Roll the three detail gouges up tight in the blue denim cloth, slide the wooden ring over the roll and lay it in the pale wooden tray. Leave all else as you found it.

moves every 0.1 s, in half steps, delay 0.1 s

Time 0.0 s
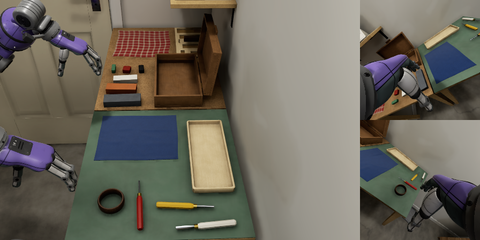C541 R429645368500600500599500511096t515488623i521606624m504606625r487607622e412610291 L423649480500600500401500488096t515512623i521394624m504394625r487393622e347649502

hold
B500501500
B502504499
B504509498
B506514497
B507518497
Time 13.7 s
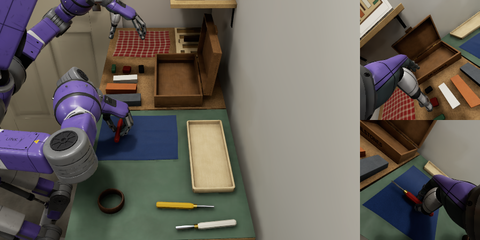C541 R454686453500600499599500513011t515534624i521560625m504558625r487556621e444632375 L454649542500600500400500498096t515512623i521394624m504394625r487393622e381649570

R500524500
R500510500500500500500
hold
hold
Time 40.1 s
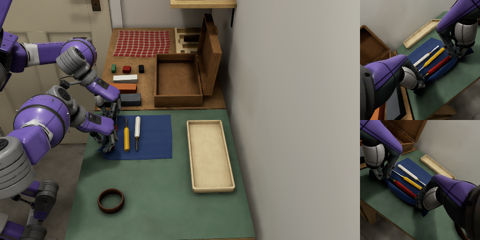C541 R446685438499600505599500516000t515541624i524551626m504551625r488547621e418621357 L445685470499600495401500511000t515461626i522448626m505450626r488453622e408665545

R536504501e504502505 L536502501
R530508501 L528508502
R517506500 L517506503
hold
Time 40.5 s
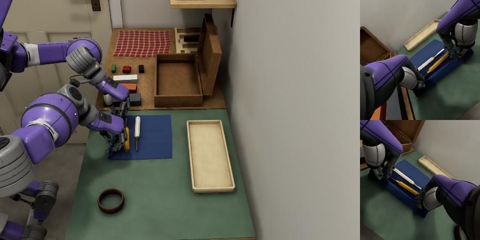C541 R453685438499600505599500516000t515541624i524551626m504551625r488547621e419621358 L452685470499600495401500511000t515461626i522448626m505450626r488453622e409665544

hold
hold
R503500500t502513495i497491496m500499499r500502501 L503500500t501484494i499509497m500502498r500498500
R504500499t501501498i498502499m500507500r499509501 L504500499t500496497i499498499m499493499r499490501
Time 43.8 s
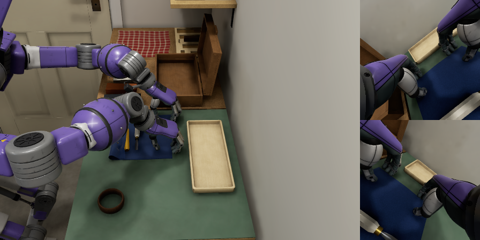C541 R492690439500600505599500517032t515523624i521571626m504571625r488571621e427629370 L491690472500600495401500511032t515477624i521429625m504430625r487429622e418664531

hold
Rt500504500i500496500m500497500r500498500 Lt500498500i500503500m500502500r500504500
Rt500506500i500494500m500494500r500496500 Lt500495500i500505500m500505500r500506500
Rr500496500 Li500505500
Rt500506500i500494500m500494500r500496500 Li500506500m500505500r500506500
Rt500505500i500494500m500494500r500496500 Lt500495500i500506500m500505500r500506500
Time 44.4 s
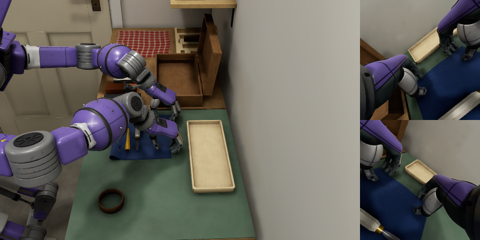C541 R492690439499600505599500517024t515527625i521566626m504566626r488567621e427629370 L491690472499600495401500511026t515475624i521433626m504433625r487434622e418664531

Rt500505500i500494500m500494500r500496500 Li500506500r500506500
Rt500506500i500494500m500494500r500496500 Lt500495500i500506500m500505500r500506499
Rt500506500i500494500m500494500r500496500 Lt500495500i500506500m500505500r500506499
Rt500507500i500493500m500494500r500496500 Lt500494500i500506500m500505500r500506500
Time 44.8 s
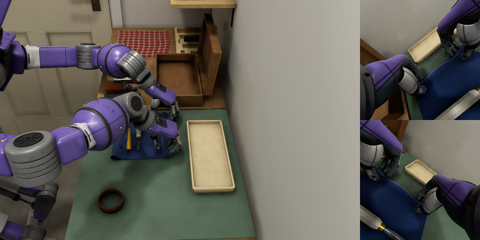C541 R492690439499600505599500517014t515531625i521559626m504559626r488563621e427629370 L491690472499600495401500511017t515471625i521440626m504438625r487441622e418664531

Rt500507499i500493499m500494499r500496500 Lt500494500i500507500m500505500r500505500
Rt500508499i500493499m500494499r500496500 Lt500493499i500507499m500505500r500505500
Rt500507499i500493498m500494499r500496500 Lt500493500i500507499m500505500r500506500
Rm500495500r500496500 Lt500493499i500506498m500505500r500505500
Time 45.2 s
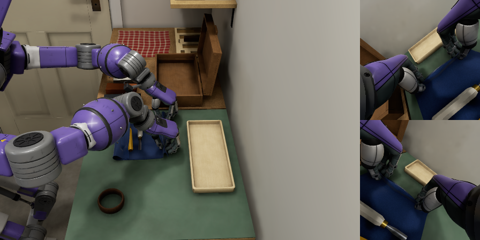C541 R492690439499600505599500517001t515537625i521552626m504552625r488558621e427629370 L491690472499600495401500511005t515466625i521447626m504445625r487448622e418664531

Ri500496499m500499500r500494500 Lm500505500
Rt500511497i499493498m500498499r500491500 Lt501497499m500505500
Rt501517494i499489496m501496497 Lt501494498i500502499m500501499
Rt501519493i498488495 Lt501489496i499505498m500501498
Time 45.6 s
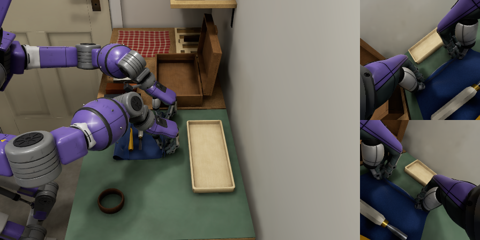C541 R492690439499600505599500517000t515537625i522552626m504550626r488551622e427629370 L491690472499600495401500511000t515464625i521450625m504450626r487453622e418664531

Lt502483495i499508497m501502498
R500502500m500496498 L500502500t502482494i499509496m501504498
R496486498 L496486501
R487468499 L487468499
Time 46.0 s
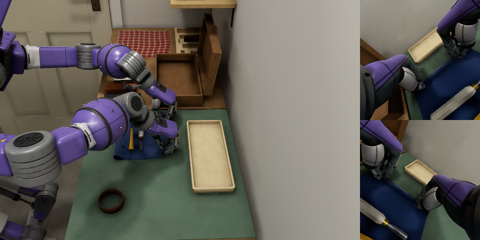C541 R492690440499600505599500517000t515538625i521552626m504549625r488547621e427629370 L491690472499600495401500511000t515462625i522449626m504449625r487453622e418664531

R467452499 L467452499i498510496
R447450499e478462474 L447452499
R430460496e476464470 L432460498e487484529
R423476496e478474469 L423474496e484488529
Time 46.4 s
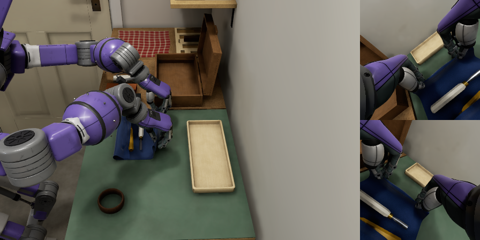C541 R485682439500600505599499517000t515539625i520552626m504549625r488547621e424624367 L484682472500600495401500511000t515462624i521448626m504449625r487453622e417662533

R418488495e479482471 L416488496e479498530
R416498496e480486472 L413500496e477506529
R414504498e484490477 L413504496
R416504496e485490479 L416504496
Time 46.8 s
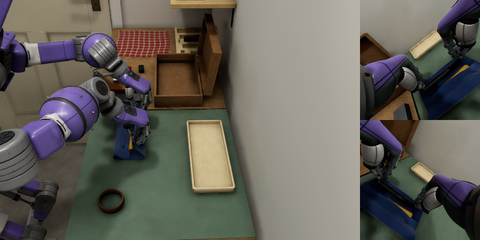C541 R468679439500600505599499517000t515539625i520552626m504549625r488547621e420620361 L467679471500600495401501511000t515462624i521448626m504449625r487453622e413661540

R418506495e487490485 L416508496
R420510496 L422512497
R433518496 L434518498
R444524498 L444524498
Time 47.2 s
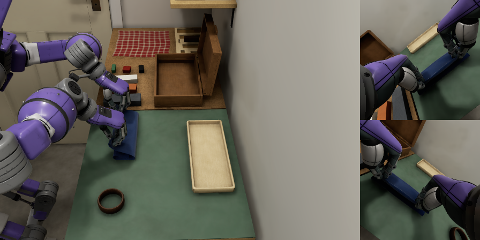C541 R451680438500600505599499517000t515539625i520552626m504549625r488547621e417618357 L450680471500600495401501510000t515462624i521448626m504449625r487453622e409662544

R457528499 L457526499
R470526499 L467526499
R484516499 L482516498
L494506499
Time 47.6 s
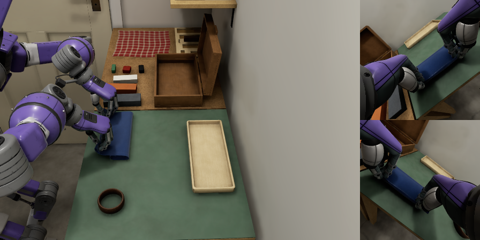C541 R442685438500600505599500517000t515539625i520552626m504549625r488547621e418620357 L441685470500600495401500510000t515462624i521448626m504449625r487453622e407665546

hold
hold
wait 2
R498500501t501512496i500493498m500501500r499505502 Lt502487495i499508497m500502498r500498500
R497502500t500487502i502517503m499524505r497523505 L498502501t501498498i500498500m500493500r500492501
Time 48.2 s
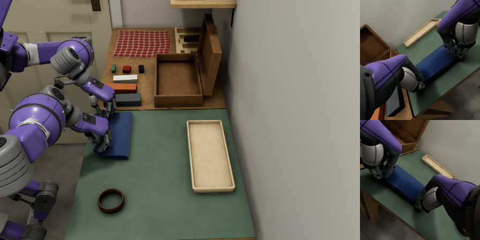C541 R441686438499600505599500517000t515539625i520552626m504549625r488547621e418620357 L440686470499600495401500511000t515462624i521448626m504449625r487453622e407665546

R497502500t500459501i501542502m500548503r497545504 L497502500t501511500i500485501m500485501r500482501
R497502500t500449498i500548499m501549500r498549500 L497502500t501515500i500482500m500487500r499480500
Rr501534497 L497502500t500516501i500483499m500487500r500484500
R498502501i499519495m501517496r503515497 Lt500508500i500492499r500492499
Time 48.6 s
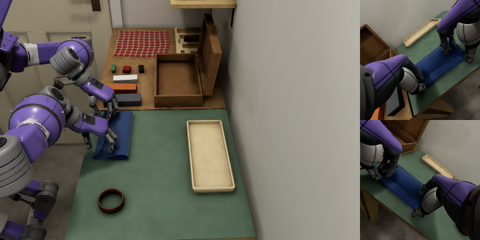C541 R440686438499600505599500517067t515507627i522587629m503590629r484587627e418620357 L439686470499600495401500511017t515469624i521437626m504437626r487437622e406666546

R497502500r503509497 L497502500
R494504499501500502500m500505499 L496504501
R483512497499500508500i500504499m500503499 L486512501500500507500
R470516497497500517500m500501500 L474516502502500513500e500498503
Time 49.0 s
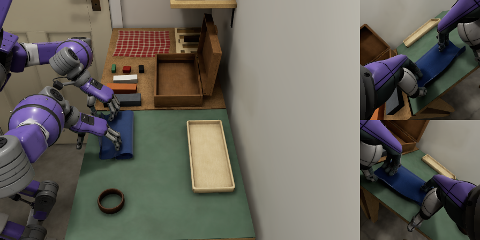C541 R440687438499600505599500517096t515488623i521602625m504606625r488605622e418620357 L439687470499600495401500511032t515477624i521429625m504430625r487430621e406666546

R455510493496500525500e497490500 L460512502504500522500e505478506
R449496487494500529500 L454500504503500528500e506456508
R471466477494500522500 L468472503501500522500e509438509
R503446466493502510500m500497501e477496468 L494452499501498509500e516430501
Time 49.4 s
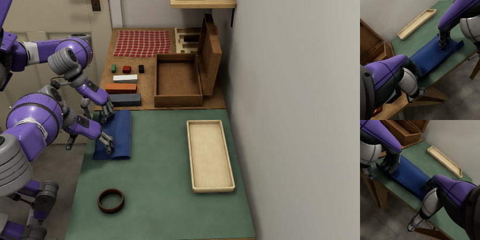C541 R431688436483599502597516517096t515488623i521606624m504609625r488606622e417619357 L431689471485599496402485510032t515477624i521429625m504430625r487429621e407662547

R530452446480506497500e481502474 L523456488502490486500e522442489
R545478426466510490500m500499500e495510489 L547474476504484468500e530456476
R554492417457512489500e499504498 L558488471503482456500e535478463
R554498414455514488500 L561494468502480452500e537484456
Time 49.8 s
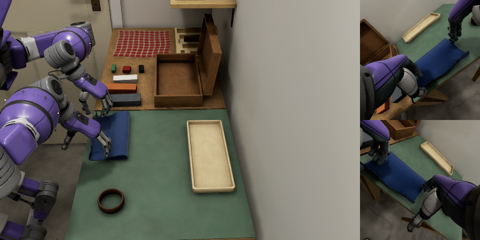C541 R435680425482598490598519510096t515488623i521606624m504606626r488606622e414618352 L434681469492600497400492504032t515477624i521429625m504430625r487429621e411650545

R556498413453514487500 L558500468502480452500e538486453
R556498413452514485500 L555500470503480453500e537492449
R554500414452514485500 L544500476502484462500
R552502415453512487500 L532500482500488473500
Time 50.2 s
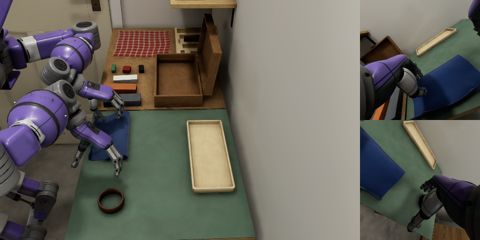C541 R446679406488591461599512496096t515488623i521606624m504606625r488607622e413617352 L448680463526597500404526490032t515477624i521429625m504430625r487429621e419647535

R542502435465510489500 L516502491499494486500
R530500453474506492500
R517500476484504495500
R508502487
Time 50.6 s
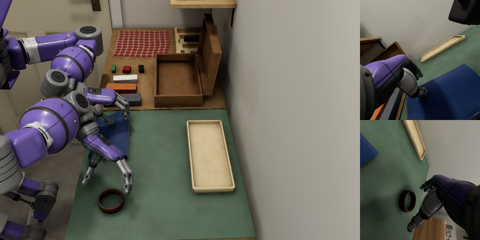C541 R455679391490579439599502486096t515488623i521606624m504606625r488607622e415617354 L453680460538592502409538485032t515477624i521429625m504430625r487429621e421648530

hold
hold
R500500500
hold
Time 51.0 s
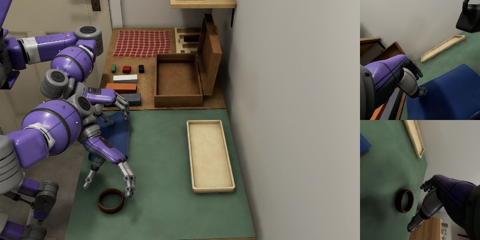C541 R456679389490577437599500485096t515488623i521606624m504606625r488607622e415617354 L452680460538592502409538485032t515477624i521429625m504430625r487429621e421648530

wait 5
Lt503499501i500497500m500499500
Lt525486499i501481500m499489503r500496501
Lt546467487i503457494m499464503r499483502
Lt549448470i505439479m500434489r497450494
Lt525439457i505446471m501433478r496436480
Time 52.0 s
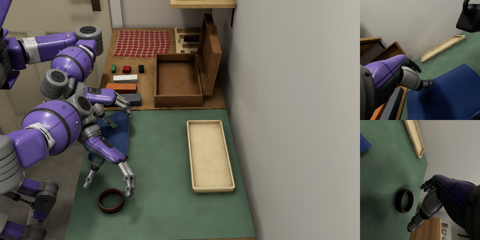C541 R456679389490577437599500485096t515488623i521606624m504606625r488607622e415617354 L452680460538592502409538485043t560449614i524388620m503395629r486410624e421648530

Lt496446459i503470479m501454475r497447476
Lt486467474i501489490
Lt489487490i500497496m500493492r499491491
Lt494497500i500498497r500497496
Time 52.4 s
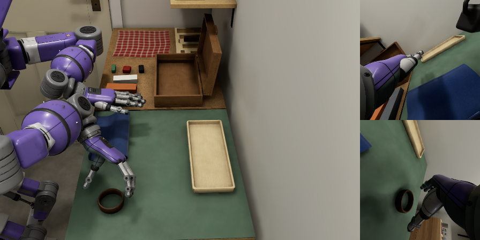C541 R456679389490577437599500485096t515488623i521606624m504606625r488607622e415617354 L452680460538592502409538485029t560397574i527358599m504349605r483358601e421648530

Lt497499501m500498498
hold
hold
hold
hold
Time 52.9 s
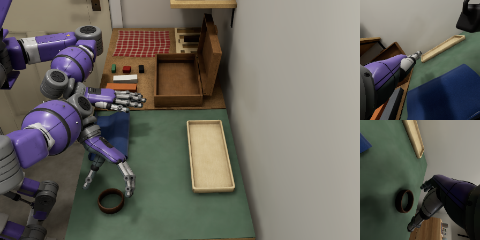C541 R456679389490577437599500485096t515488623i521606624m504606625r488607622e415617354 L452680460538592502409538485029t557396574i526359600m504347602r483356598e421648530

Lt501500500
hold
hold
Lt497499500
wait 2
Lt501500500
hold
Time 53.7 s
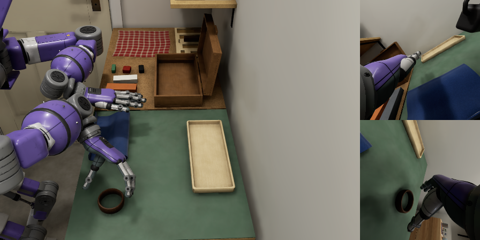C541 R456679389490577437599500485096t515488623i521606624m504606625r488607622e415617354 L452680460538592502409538485028t554395574i526359600m504347602r483356598e421648530

hold
Lt501500500
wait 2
Lt497499500
Lt496499500
Lt497499500
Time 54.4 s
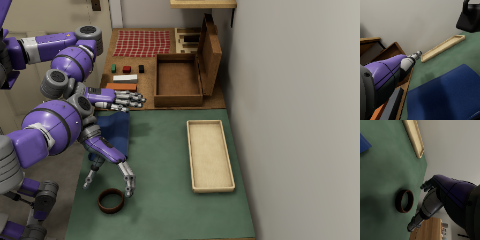C541 R456679389490577437599500485096t515488623i521606624m504606625r488607622e415617354 L452680460538592502409538485028t556396574i526359600m504347602r483356598e421648530

Lt502501500
Lt502501500
hold
hold
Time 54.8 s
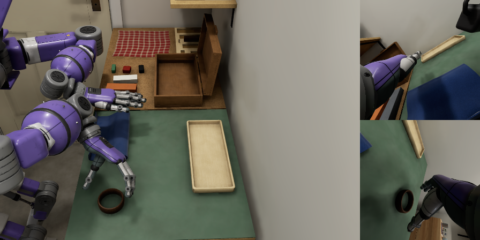C541 R456679389490577437599500485096t515488623i521606624m504606625r488607622e415617354 L452680460538592502409538485029t555396574i526359600m504347602r483356598e421648530

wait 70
Li500499498
hold
Li500498497
Li500497497
hold
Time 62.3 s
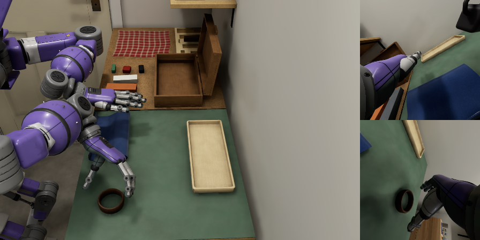C541 R456679389490577437599500485096t515488623i521606624m504606625r488607622e415617354 L452680460538592502409538485029t555396574i526358600m504347602r483356598e421648530

hold
Li501498497
Li500499499
Li500500499
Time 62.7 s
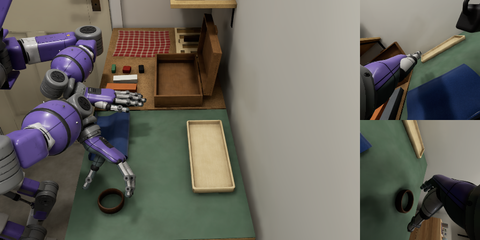C541 R456679389490577437599500485096t515488623i521606624m504606625r488607622e415617354 L452680460538592502409538485030t555396574i527356596m504347602r483356598e421648530

Li500501501
hold
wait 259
L485498489500504510500e505480489
L465498476501506522500e512462479
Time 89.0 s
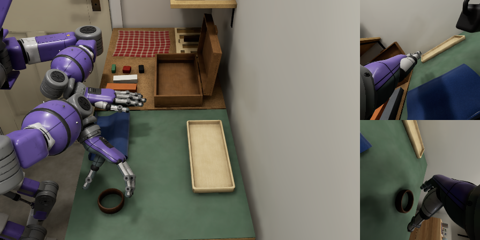C541 R456679389490577437599500485096t515488623i521606624m504606625r488607622e415617354 L452680460538592502409538485030t555396574i527356597m504347602r483356598e421648530

L447498464501510532500e513450471
L438498458501512536500e513442466
L433498455501512539500e512440462
L432500453500512542500e509442461
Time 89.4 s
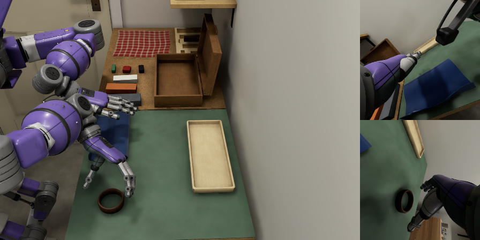C541 R456679389490577437599500485096t515488623i521606624m504606625r488607622e415617354 L442680453519598501402519491030t555396574i527356597m504347602r483356598e424639525

Re500502500 L433500452498512541500e504444465
L432500453499512540500e506460464
L434504459501512539500e509486464
L437508464500510534500
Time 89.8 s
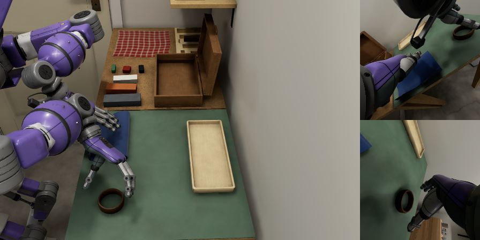C541 R456679389490577437599500485096t515488623i521606624m504606625r488607622e415617354 L426680444491600500400491500030t555396574i527356597m504347602r483356598e425628517

L442518475498506528500
L450524489500502520500
L458524496501500512500
L462520498500500507500
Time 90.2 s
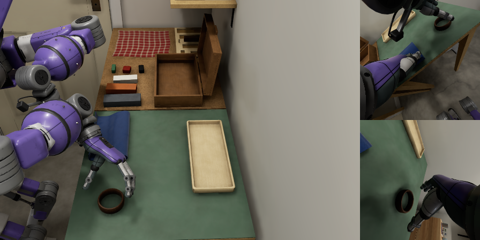C541 R456679389490577437599500485096t515488623i521606624m504606625r488607622e415617354 L413683438471596501405471505030t555396574i527356597m504347602r483356598e428630511

L469512498
L474508499
L477506499
L480506500
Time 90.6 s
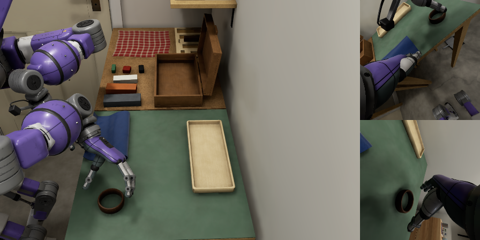C541 R456679389490577437599500485096t515488623i521606624m504606625r488607622e415617354 L406686438468595502406468505030t555396574i527356597m504347602r483356598e428632508

L483506500
L486508501
L490504500
L496500501
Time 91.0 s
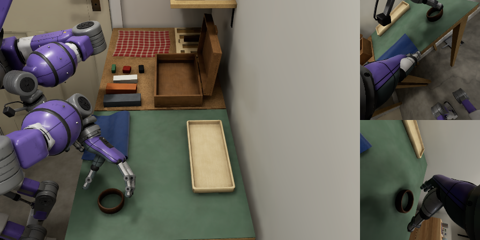C541 R456679389490577437599500485096t515488623i521606624m504606625r488607622e415617354 L402688438468595501405468505030t555396574i527356597m504346601r483356598e429632505

L500484500m500502502
L507468500499500498500m500502502
L527468500500500490500m500501501
L548478502500500483500
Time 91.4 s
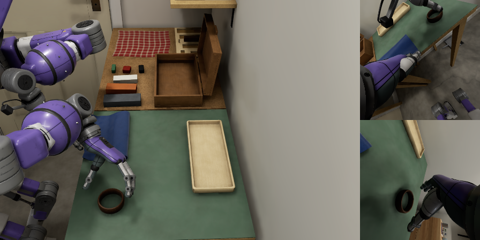C541 R456679389490577437599500485096t515488623i521606624m504606625r488607622e415617354 L402684438468595501405468505030t555396574i527356597m504347602r483356598e429630506

L565494505499500478500m500499500
L574506506500498473500
L571520510500494466500e495490511
L564532518500488458500e494472502
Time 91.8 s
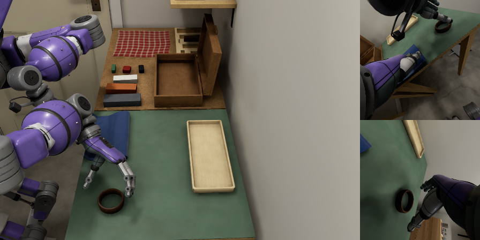C541 R456679389490577437599500485096t515488623i521606624m504606625r488607622e415617354 L417683439486599501401486504030t555396574i527356597m504346602r483356598e427628510

L556540523500484456500m500499498e497472490
L550542525498482457500e499476471
L549544526500480456500m500500499e507496458
L546542523500482458500m500501501e511518457
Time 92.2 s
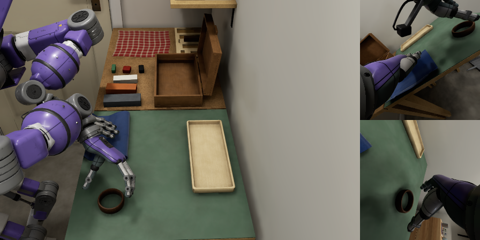C541 R456679389490577437599500485096t515488623i521606624m504606625r488607622e415617354 L429690443512599501401512494030t555396574i527356597m504346601r483356598e427624507

L534536517500486466500e514528465
L525524514500490476500e508524474
L512512506501494487500
R500500500
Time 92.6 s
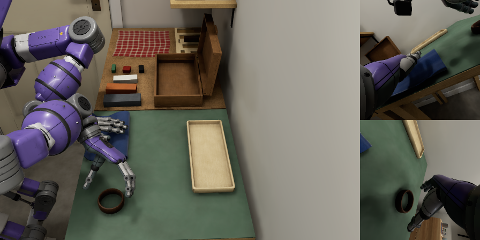C541 R456679389490577437599500485096t515488623i521606624m504606625r488607622e415617354 L438698447537593503409537483030t555396574i527356597m504347602r483356598e429628499

hold
L500500500
hold
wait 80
R501514502t500506501i500496501m500499500r500499500 L501510502
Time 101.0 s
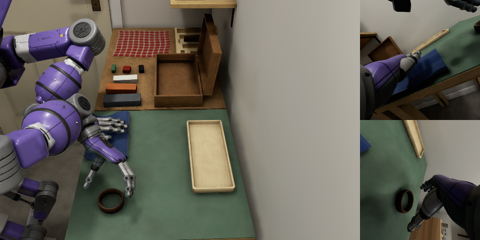C541 R456679389490577437599500485096t515488623i521606624m504606625r488607622e415617354 L438698447538592503409538483030t555396574i527356597m504347602r483356598e429628499

R501530504t500511501i500490501m500493500r500494500 L502522503
R502542506t500516501i500485501m500488500r500489500 L502526503
R502544506t500514500i500487500m500488500r500489500 L501522502
R501538504t500513500i500488500m500488500r500489500 L500512500
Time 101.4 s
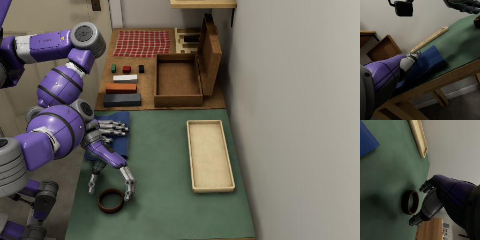C541 R456685390490577437599500485080t515501624i521593625m504597625r488598622e417619356 L439702448538592503409538483030t555396574i527356597m504347602r483356598e430631499

R500528503t500506500i500495500m500488500r500489500 L500506500
R500514500i500499500m500497500
Rt501508500i500497500m500502500
Rt502515500i500495500m500502500 Lr499501502
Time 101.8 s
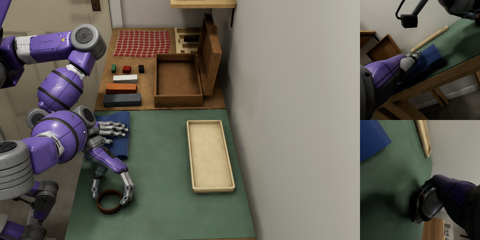C541 R456690390490577436599500485067t514506624i521588625m504589625r488586622e419623357 L439703448539592504409539483030t555396574i527356597m504346601r483354596e430632498

Rt502518499i500492500m500499500 Lm500501502
Rt502515499i500491500m500496499 Lr499502503
Ri500489500m500494499r500498500 Lm500502502
Li500501501m500501501
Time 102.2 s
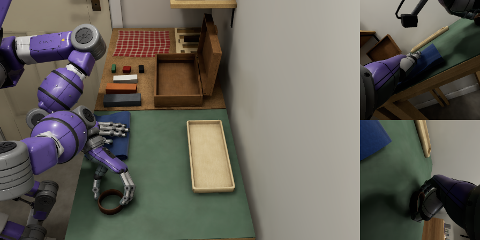C541 R456690390490577437599500485065t515510624i521589625m504591625r488586622e419623357 L439703448539592504409539483031t555396574i527356596m504345601r482354596e430632498

Rm500495500 Lr500503503
Lm500502502
hold
Lm501503502r500503503
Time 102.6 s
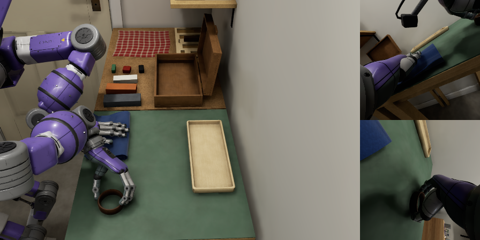C541 R456690390490577437599500485065t515510624i521589625m504591625r488584622e419623357 L439703448539592504409539483030t555396574i527357597m504346601r482354597e430632498

R500498500
R500478500
R503454500502500499500 Lm500502502
R508438501514500502500 Lm500502503
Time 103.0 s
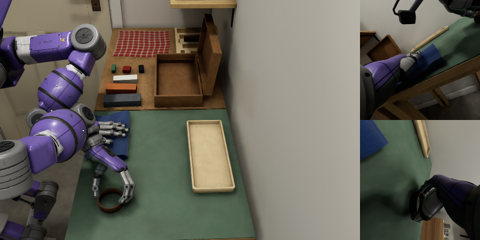C541 R456687390490577437599500485065t515510624i521589625m504590625r488584622e418622356 L439703448539592504410539483029t555396574i527357597m505347601r482355597e430632498

R515438504528502505500 Lr500503503
R524454502545504507500
R530476503556504509500 Lr499503504
R532490504560504508500
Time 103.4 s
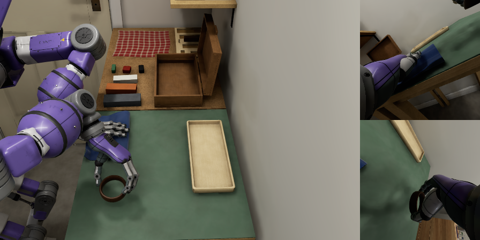C541 R460676391486589457598508484065t515510624i521589625m504590625r488584622e412618349 L439703448539592504410539483030t555396574i527357597m504347602r482355597e430632498

R532492504560504508500e463526453
R534494503563506509500e464526457
R533494501563506509500
R531496502563504509500
